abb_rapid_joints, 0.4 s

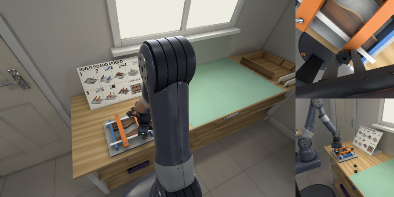R joints 5 30 118 0 32 119, 370 -27 857, 0 0 -100, 83 -56 0, 30. Torso joints 496. Base. Camera 14 119 1524, 64 -30 -71, -42 -91 0
MoveAbsJ [5.2,30.1,117.7,0.2,32.2,118.5], vmax, fine, tool0;
g_MoveTo 30.5;
Set_torso [496.0];
Set_base [0.0,0.0,0.0];

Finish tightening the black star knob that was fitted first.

MoveAbsJ [5.3,30.0,117.6,0.2,32.3,119.0], vmax, fine, tool0;
g_MoveTo 42.1;
Set_base [0.1,0.1,0.0];
